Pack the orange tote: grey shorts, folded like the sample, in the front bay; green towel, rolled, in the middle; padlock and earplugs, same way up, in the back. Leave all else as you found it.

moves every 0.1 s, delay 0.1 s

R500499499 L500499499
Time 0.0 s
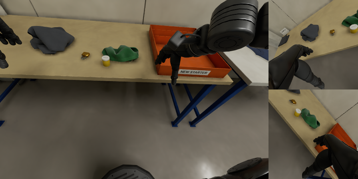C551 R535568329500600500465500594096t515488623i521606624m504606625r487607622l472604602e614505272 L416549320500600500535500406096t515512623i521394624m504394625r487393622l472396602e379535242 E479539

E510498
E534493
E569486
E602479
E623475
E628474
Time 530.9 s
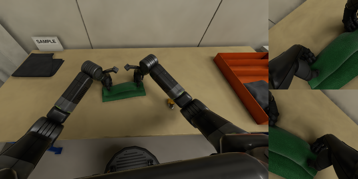C554 R505641366493597477479522595031t515523624i521569625m504570625r488571621l472573609e566610298 L461641357513597479504478403031t515476624i521430626m504430625r487429622l472427609e416609278 E492552

Ri500501500 L500504498
R500504497m500501501 Lm499498500
Lt500501501r500499500
Ri500501501 Lm499498501
Rt501500500 Li500501500m500498501r500501500l500501500
Ri500501501 L500503498t500496499i500504499m500500501r500506500l500506500
Rm500502501 Lt501494499i500505499m500501500
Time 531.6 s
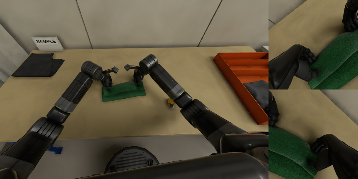C554 R505641366493597477479521595031t515524624i521570625m504570625r488571621l472573609e566610298 L461642357513597479504478403031t515476624i521431625m504430624r487430622l472428609e416609278 E492552

Rt501499500 Lt501496499r500505500l501505500
Rm500502502 Lt500498500i500501500r500503500
Lt500499500m500499501
Rt500501500i500498500m500500501r500499500l500499500 Ll500501500
R500504498t500504500i500494500m500495500r500495500l500495500 Lt501492499i500504500m500500501
L500503499t501485497i500508499m500502500r500502500
Rt500504500i500494500m500495500r500495500l500495500 Lt502479494i500510497m500504499l500501500
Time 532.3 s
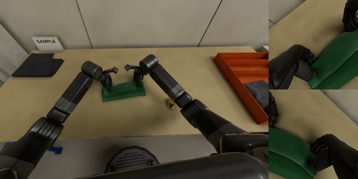C554 R505641366493597477479521595029t515524624i521568626m504568625r488569621l472571610e566610298 L461642357513597479504478403027t515475624i521434625m504433624r487435622l473434609e416609278 E492552

Rt500505500i500494500m500496501r500495500l500494500 L501504498t502480494i499510497m500505499r500504500l500503500
Ri500493500m500496501r500495500l500494500 Li499509497
Rt501506500i500493499m500495500r500495500l500494500 Lm500504500
R500504498t501502500i500492499m500495500r500495500l500494500 L500503499t501487496r500503499l500502500
Ri500492499m500495500r500495500l500494500 Lt501486496i500508498m500503500r500503499l500502500
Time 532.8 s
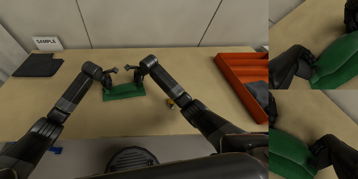C554 R505642366493597476479522595020t514525625i521560626m504561625r488562622l472562610e566610298 L462642357513597479504478403012t516465622i520440624m504437624r487438622l473437609e416609278 E492552

Rm500495500r500495500l500494500 L500504499m500504499r500504499l500502500
Ri500493499m500495500r500495500l501494500 Lt501485495i500509498l500502500
Ri500493499m500494500r500494500l501494500 Lr500503500l500502500
R501504498i500493498m500494499r500494500l500494500 Lt501484495i500509497m501504499
Ri499493498m500494499r500494500 Lr500503500
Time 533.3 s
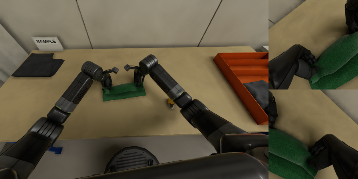C554 R505642366493597476479522595016t515523625i522554626m504555626r488555622l472553610e566610298 L462642357514597479504478403010t516465623i521441625m504439624r487441622l472440609e416609278 E492552

Rt500504499m500494499r500494499 Li500509497m500504499l500501500
R500504498m500494500 Lt501483494m500505499
Rt500515497i499495498m500498498 Li499510497l500501500
Rt501524495i499491497m501496497 Lr501503499l500501500
R501504498t502531491i499488495m501495496 Lt501482494l500501500
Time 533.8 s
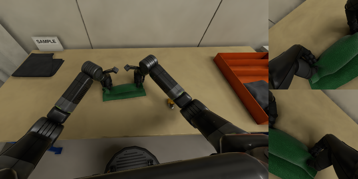C554 R505642365493597476479522595013t515522625i521550625m504550626r487548622l472549610e566610298 L462642357514597479504478403010t516465623i521442625m504440624r487442622l472442609e416609278 E492552

Lm500505499l500501500
L500504498l500501500
Rt502527492i498488495 Li500511496m500506498r500503500l500501500
Rt502528492i498487495m500493497 Lt501481493l500501500
Ll500501500
Rt502529491i497487494m500492497
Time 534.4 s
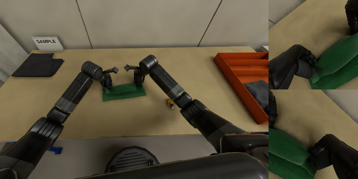C554 R505642365493597476479522595008t516526625i523548625m504551626r487548622l472549610e566610298 L461642357514597479504478403008t517464623i521442625m504441625r487445622l472444609e416609278 E492552

hold
Rm501492497
R501505499t502530491i499488495 Li499511496
Rm501492496
hold
R501504499
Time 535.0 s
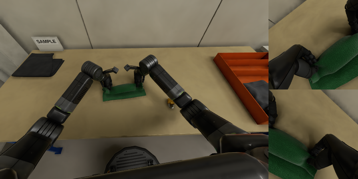C554 R505642365493597476479522595007t516525625i522547624m504549626r487548622l472549610e566610298 L461642357513597479504478403008t517464623i521442625m504441625r487445622l472444609e416609278 E492552

Rt501531490
hold
Rm501492496
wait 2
R501502498503500500500 L500502498502500501500
R501500497506500501500 L500500497506500501500
R502498496510500502500 L500497496509499501500r500502499l500501500
R502495495512500502500 L500495495512499502500
R502494495515500502500 L500494496515500502500i499512496
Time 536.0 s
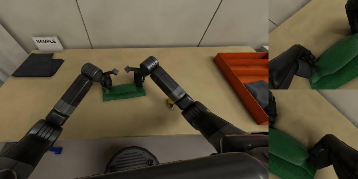C554 R505641365491598483478515596007t516526625i523547625m504549626r487548622l472549610e568612295 L461641356513598485505485401008t517464623i521442625m504441625r487445622l472444609e415610275 E492552

R502493495516500502500 L500493495516500502500
R502492495517500502500 L500493495516500502500m501506498
R501491495517500502500 L500493495517500503500
R501492495517500502500m501491495 L500493495517500503500
R501493495516500502500 L501493495516500502500i499513495r500502500
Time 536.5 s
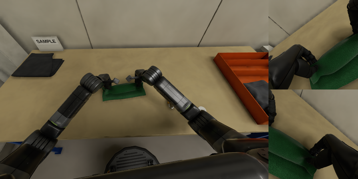C554 R506638364488599510478488597006t517527625i523548625m504550627r487548622l472549610e575617287 L461638356509599512505512401006t517462623i521442626m504441625r487446622l472445609e410615266 E492552

R501494495516500503500 L501495495516500502500
R500494495517500503500 L501496495516500502500t500483494
R501495495517500502500 L501497495517500502500
R501497494516500502500 L501498495517500502500
R501498495516500502500 L500500495516500502500i500514495m500506498l500501500e501509477
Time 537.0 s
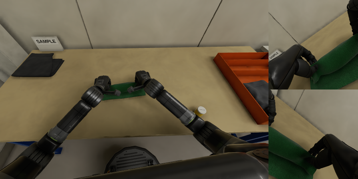C554 R506634363485592537479460589006t517529625i524549625m504551627r487548622l472549610e579621276 L461635355505592540504539408005t517461623i520441626m504441625r487447622l472445609e409620255 E492552

R500498495517499503500 L500500495516500502500e502508478
R500499495517500503500 L500500496516500502500t500483493
R501500495516500502500 L501500496516500502500t500483493m500507497r500501500
R501500495515500502500 L501500496516500502500
R500500496514500502500e491509474 L501501496514500502500
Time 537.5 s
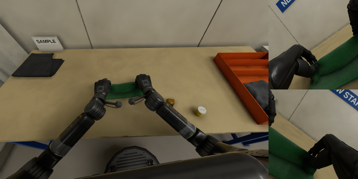C554 R506633361481577561481436575006t517529625i524549625m504551627r487548622l472549610e579627263 L462635354502577564502564423005t517461623i522442626m504441626r487447622l472446609e411624244 E492552

R500501497512500502500 L500501498511499502500
R500501498509500501500 L500501499508500502500
L500500500505500501500
L500500500
hold
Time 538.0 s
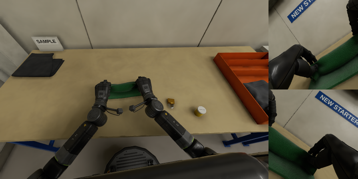C554 R506633360479565573483424562005t517529625i524549625m504551627r487548622l472549610e574630253 L462635353500565576500576435005t517461623i522442626m504441626r487448622l472446609e416628236 E492552

hold
hold
hold
hold
R500500501 L500500501
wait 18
R500498501501500500500 L499498501501500500500
R501496502502500500500 L499496502502500500500
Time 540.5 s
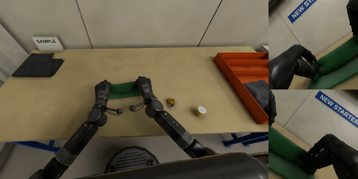C554 R506633360479565574483424562005t517529625i524549625m504551627r487548622l472549610e574630253 L462635353500565576500576435005t517461623i522442626m504441626r487448622l472446609e417628236 E492552

R501493502503500500500 L498494502503500501500
R501492501504500501500 L498493501504500501500
R501495497 L499495497
R502500493502500500500 L501499493502500500500
R502503491 L501503490
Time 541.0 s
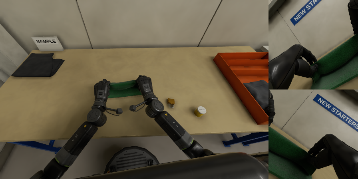C554 R507631360479561576483421559005t517529625i524549625m504551627r487548622l472549610e573630252 L461632353500561579500579439005t517461623i522441626m504441625r487448622l472446609e417628235 E492552

R501504490500500500500 L502504490500500500500e498500492
R501505490499500500500 L501505490498500500500
R501506490498500500500 L501505491497500500500
R502506491497500500500 L501506491497500500500
R502506491497500499500 L501506491497500500500
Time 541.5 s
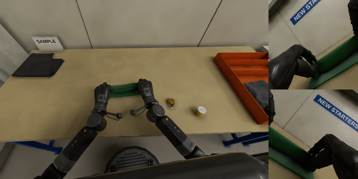C554 R507633355479562576483422560005t517529625i524549625m504551627r487548622l472549610e574631246 L462635348500563578500578437005t517461623i522442626m504441625r487448622l472446609e416628231 E492552

R502506491497500499500 L501506490497500499500
R501506491497500500500 L501505490497500499500l501501500
R501505491497500500500 L501505491
R501504492 L501504492498500500500
R501502494499500499500 L501503493
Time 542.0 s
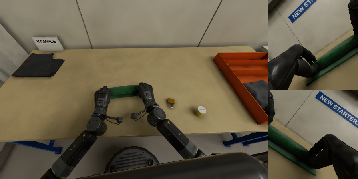C554 R508636350479566572483425564005t517529625i524548625m504551627r487548622l472549610e576630243 L462638343500566575500575434005t517461623i522442626m504441625r487448622l473447609e416628227 E492552

R501502495499500500500 L501502495499500500500
R501501498499500500500 L500501498499500500500
L500500500
R500500501
hold
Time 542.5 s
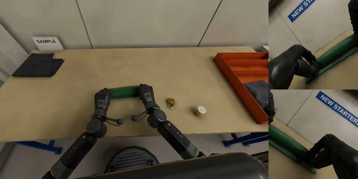C554 R508637348480567572482426564005t517529625i524548625m504551627r487548622l472549610e577630242 L463639341500567574500574433005t517461623i522442626m504441625r487448622l473447609e415628225 E492552

hold
R500500500 L500501499
R500501499499500500500 L500501498
R501501497 L501501497499500500500
R501502495499500500500 L501501496
R501502495499500500500 L501502496499500500500
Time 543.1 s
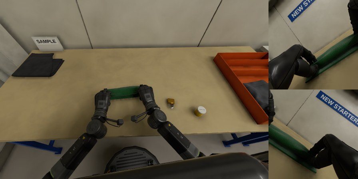C554 R509638347480567571482426565005t517529625i524548625m504551627r487548622l472549610e577630241 L463639340500567574500574433005t517461623i522442626m504441625r487448622l473447609e415628225 E492552

R500502495498500500500e504499499 L500502496499500499500
R501502496e504498500 L500502497
R500502498e502499499 L500501497499500500500
R500502499e500500499 Lr500501499
L500501500
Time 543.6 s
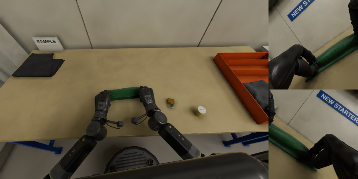C554 R509638345480568570482427566005t516529625i524548625m504550627r487548622l472549610e578630240 L463640338501568573500573432005t517461623i522442626m504441625r487448622l473447609e415628223 E492552

hold
hold
R500500501t501527491i496488495 L500499501
R500499501t500521494i497494497m500497497r500504501l499505500 Lt499490496i499509497m501503498r500497500l499496500
R500498501t499508497i498507500m500508498r500514501l498514501 L500498501t498503500i499499499m500496500r500492500l498489501
R501498500t499498499i500517501m500512500r500517500l500519500 L500498500t498512501i499492499m500492500r501487500l500486500
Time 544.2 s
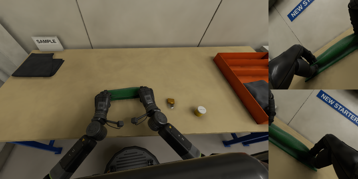C554 R509638345480568570482427566006t516529625i522549625m504552626r487550622l472551610e578630240 L463640338501568573500573432006t517462623i521442626m504441625r487446622l472445609e415628223 E492552

R501498497t499496499i499518499m500515499 L500497497t498512501i500490499m500492500r501490500l500490500
R502498493499501499500t499494500i499516498m501512499r500508499 L501496494t498512501i500491500m500493500r500491500l501493499
R502498490i499507499m500507499r500505500l501504499 L501496492499500499500t499505500i500496500m500498500l500496500
R502498489498500499500t500499500i500501500m500502500 L502496491497500499500t500501500i500500501
R501495491495500499500i500498501m500499500 L501493492495500499500i500501500
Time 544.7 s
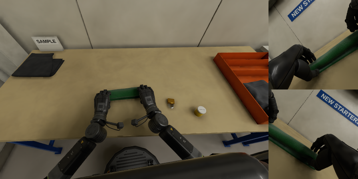C554 R509637342481569569482428567029t515526624i521570625m504569625r487567622l472569609e579629238 L463638335501569572501572431029t515475624i521431625m504432625r487432622l472431609e415628221 E492552

R501491494491500499500 L501490494492500499500
R500488498489500499500m500499500 L500488498489500499500e487495517
R500487501487500498500i500499500 L500487502487500498500
R499487504486500498500 L500486505486500498500
R499488506486500498500 L499487507487500498500
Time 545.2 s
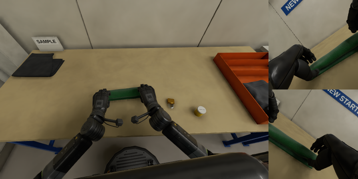C554 R510633339483581556481441578027t515526624i521568625m504568625r487568622l472570609e584628244 L464633333503580560503559420027t515474624i521433625m504432625r487432622l472430609e410626227 E492552

R499488508487500498500 L499487508487500498500
R498488510487500498500e495496536 L498489510486500498500
R498491511485500498500 L498490512485500498500
R498493512484500498500 L498493513484500498500
R498494514484500498500 L498494514484500498500
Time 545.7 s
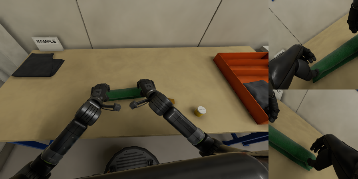C554 R509629342486593535479463590027t515526624i521567625m504568625r487568622l472570609e582626262 L463628336505592538504538408027t515474624i521433625m504432625r487432622l472430609e409624242 E492552

R498495515484500498500 L498495515484500498500
R498496515484500498500 L498496515484500498500
R498497515485500498500 L498497515485500498500
R498498513487500498500 L498498513487500498500
R498498512489500498500 L499498512489500498500
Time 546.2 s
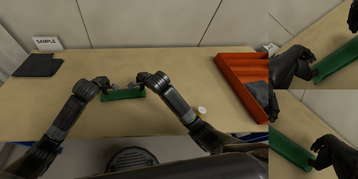C554 R508627348489599508478489597027t515526624i521567625m504568625r487568622l472570609e574622278 L463627342509599512505511401027t515474624i521433625m504432625r487432622l472430609e413620259 E492552

R499498509492500499500 L499498509492500499500
R499498506494500499500 L499498506494500499500
R500499503
L500499500
hold
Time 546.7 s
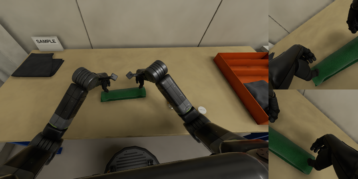C554 R508627352491600497478501598027t515526624i521567625m504568625r487568622l472570609e570619285 L462627345511599500505499400027t515474624i521433625m504432625r487432622l472430609e416617266 E492552

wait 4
R500499498
hold
hold
hold
R500500499500500501500t500494500i500506500m500506500r500506500l500506500 L500500499t500506500i500494500m500494500r500494500l500493500
R500501499500500502500t500488500i500512500m500512500r500511500l500512500 L500501498500499499500t500512500i500488500m500488500r500489500l501489500
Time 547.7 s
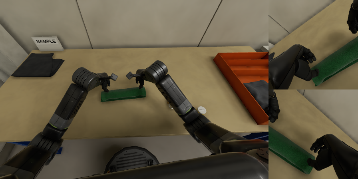C554 R508627351491600497478501598027t515526624i521567625m504568625r487568622l472570609e570619285 L462627345511599500505500400027t515474624i521433625m504432625r487432622l472430609e416617266 E492552

R499502498500501503500t500484500i500517500m500516500r500515500l500517500 L500502498500499498500t500516500i500483500m500484500r501487500l500484500
R499502497500501503500t500482500i500518500m500518500r500517500l500517499 L501503497501499497500t500518500i500482500m500483500r501485500l500483498
R499503496500501503500t500486500i500514500m500514500r500514500l500512498 L501504497501499497500t500514500i500487500m500486500r500486500l500487498
R498504496500501503500m500508500 L501504497500498498500
R498504497500501503500i500503500 L500503497500498498500i500497500
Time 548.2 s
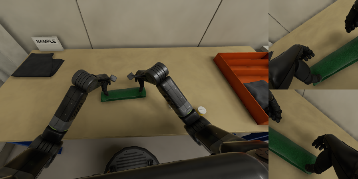C554 R507628351486599497479500598068t515506624i521589626m504589625r487588622l472592608e570620283 L463629345514599501506500400068t515495624i521411625m504412625r488413622l472409608e415618264 E492552

R498504497499501502500 L501504497500499498500r500498500
R498504497 L501505497
R498504497500501501500 L501505498e497500496
R498504498 L501504498e497500497
R497504498 L502504498e499501497
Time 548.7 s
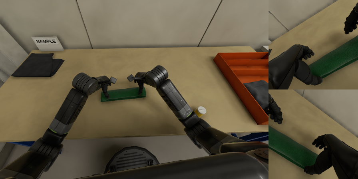C554 R506631349483598497481500598075t515502624i521592626m504592625r487592622l473590609e570622280 L463631344517599501508500400076t515498624i521408625m504408625r488408622l472406608e415620262 E492552

R497505497 L502504498e500502497
R498505498 L502504499
R499505499 L501505499
R500505499 L500505499
R500505499 L500505499
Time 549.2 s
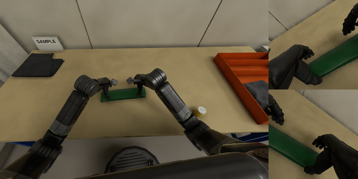C554 R505634349483598497481500598075t515502624i521592626m504592625r487592622l473590609e570623279 L464634343517599501508500400076t515498624i521408625m504408625r488408622l472406608e415620261 E492552

R501505499 L500505499
R500505500 L500505499
R500505500 L500505500
R500505499 L500505500
R500505499 L500505499
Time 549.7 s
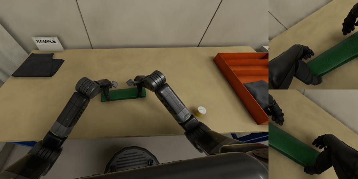C554 R505637349483598497481500598075t515502624i521592626m504592625r487592622l473590609e570623277 L464637343517599501508500400076t515498624i521408625m504408625r488408622l472406608e415621259 E492552

R500505500 L500505499
R500505500 L500505499
R500505499 L500505500
R501504499 L500504500
R501503500 L500503500
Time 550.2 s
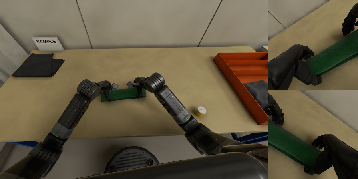C554 R505640349483598497481500598075t515502624i521592626m504592625r487592622l473590609e570624276 L464640343517599501508500400076t515498624i521408625m504408625r488408622l472406608e415622258 E492552

R500502500 L500502499
hold
hold
L500499500
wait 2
R500500499 L501500500501500499500
R500501499
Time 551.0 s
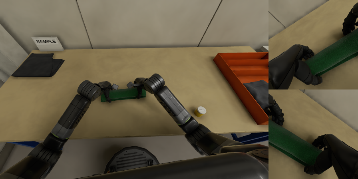C554 R505641349483598497481500598075t515502624i521592626m504592625r487592622l473590609e570624276 L464641343517599501508500400076t515498624i521408625m504408625r488408622l472406608e415622257 E492552

R500502499 L500502499
R500502500501500500500 L499503499501499500500
R500503499 L500504499
R500503499 L500503499
R500503499501500500500 L500502500501500500500
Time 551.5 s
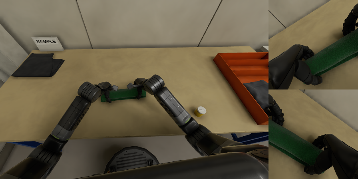C554 R505642349483598498481499598075t515502624i521592626m504592625r487592622l473590609e571625275 L464643343517598503509501400076t515498624i521408625m504408625r488408622l472406608e415622256 E492552

L500501500
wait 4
L501499499
hold
hold
hold
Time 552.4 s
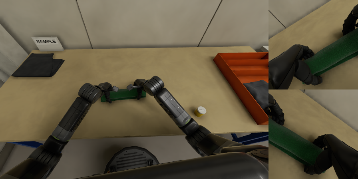C554 R505643349483598498481498598075t515502624i521592626m504592625r487592622l473590609e571625274 L464643343517598504509502400076t515498624i521408625m504408625r488408622l472406608e415623255 E492552

Rt500507500i500495500m500494500r500495500l500495500 Lt500494500i500506500m500506500r500505500l500505502
Rt500512500i500490500m500489500r500489500l500490500 Lt500488500i500511500m500511500r500511500l500511502
Rt500513500i500489500m500488500r500489500l500489500 Lt500487500i500512500m500512500r500512500l500512501
Rt500512500i500489500m500488500r500488500l499489500 Lt500488500i500512500m500512500r500512500l500511500
Rt500511500i500488500m500488500r500488500l499488500 Lt500490500i500512500m500512500r500512500l500509499
Rt500510500i500488500m500488500r500488500l500489500 Lt500490500i500512500m500512500r500512500l500511500
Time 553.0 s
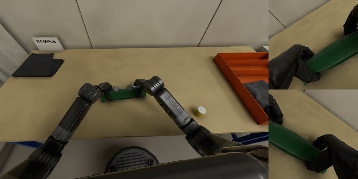C554 R505643349483598498481498598047t515516624i521579626m504577625r487578622l472576609e571625274 L464643343517598504509502400048t515485624i521422625m504422625r488422622l472421609e415623255 E492552

Rt500509500i500487500m500489500r500489500l500495500 Lt500491500i500512500m500512500r500512500l500511500
Rt500509500i500494500m500495500r500494500l500497500 Lt500490500i500506500m500506500r500506500l500505500
R501500500t500503500i500495500m500496500r500496500 Lt500501500i500501500m500501500r500505500l500505500
Rt500504500 Lt501487497i500508498m500504499r500506500l500506500
Rt500506498i500494498m500497499r500494500l500495500 Lt502475491i499516495m500509497r500507500l500507500
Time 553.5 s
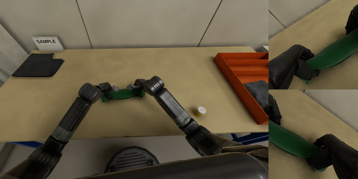C554 R505643349482598499481498598025t515526625i521567626m504566625r487566622l472568609e571625274 L464643343517598504509502400029t515476625i521433626m504433626r488435622l472433609e415623255 E492552

Rt501518495i500488497m500494498r500493500l501493500 Lt503468488i499519494m500511496
Rt502521493i500487496m500494498 Lt502477492i499513496r500504499l500503500
Rt501515496i500491498 Lt501487496i500510497m501505499l500502500
Rt500503499i500497499m500499500r500498499l500498500 Lt500492498i500508498m501504499r500503500l500503500
Rt499498501i499499500m500500501r500498499 Lt500496500i500507499m501503500r500503500
Rt499498501r500497500l500498500 Lt499499500i500505499r500504500l500503500
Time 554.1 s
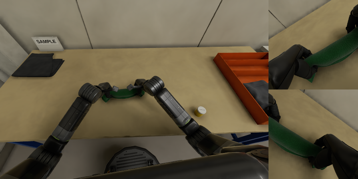C554 R505643349483598499481498598011t516535623i521560625m504561624r487559622l473560609e571625274 L464643343517598504509502400008t517462621i521440624m504439624r487441622l472440609e415623255 E492552

Lt499501501m500503500
Rm500499500 Lt499501501i500504500r500504499l500502500
Rl500499500 Lt499501501i500503500
Rt499501500 Lt498501500i500502500m500501500l501502500
Rt499500500i500498500 Lm500502500r500503500
hold
Lt499499500m500501500l500501500
Rr500499499l500499500
Lt499500501
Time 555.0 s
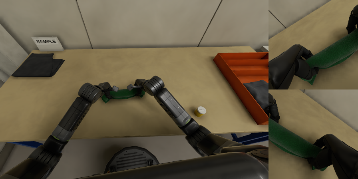C554 R505643349483598498481498598016t515530624i521561625m504561625r487556622l472558609e571625274 L464643343517598504509502400013t517469624i521441625m504442625r487446622l472445609e415623255 E492552

Ri500499500
hold
Lm500501500l500501500
Lt498499500r501502499
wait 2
R500496500 L500497499
R500492500 L500494499i500503500
R499486500 L500488500500501500500
R499482500t500501500 L499484501t499497499m500502499r500502499l500501500
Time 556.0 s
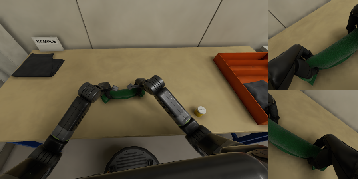C554 R505642349483598498481498598017t515530624i521561626m504561625r487556621l472557609e571625274 L464642343517598503509502400014t516470625i521442626m504442626r488447622l472446609e415623256 E492552

R499479501 L499480501r500503499
R500479501 L499479501m500502500
R500478503r500499500 L500478502r500502500
R499479504 L500479504
R499479506 L499479506
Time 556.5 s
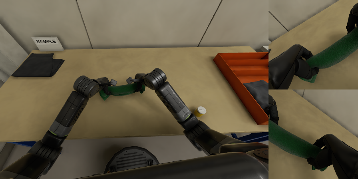C554 R505632350482598499481498598017t515529624i521561626m504561625r487556622l472557609e569623279 L464632344517598503508502400013t516470625i522442626m504443626r487448622l472447609e415620260 E492552

R499479506501500500500 L499479507501500501500
R499480508 L499480508
R499481509501500500500 L499481509
R499481511501500500500 L499481510
R499482512 L499481512501500500500
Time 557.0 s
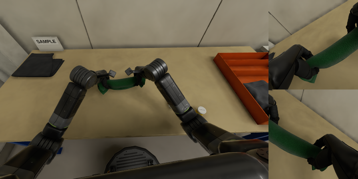C554 R504622354483598500481497598017t515529624i521561626m504561625r487556622l472557609e567619286 L463622348517599504508503400013t516470625i522442626m504443626r487448622l472447609e416617267 E492552

R498484513501500500500e497490516 L498484513
R498485514 L497485515501500500500
R498487515501500500500 L498487515
R498489514 L498489514501500500500
R499492511501500500500 L499492510
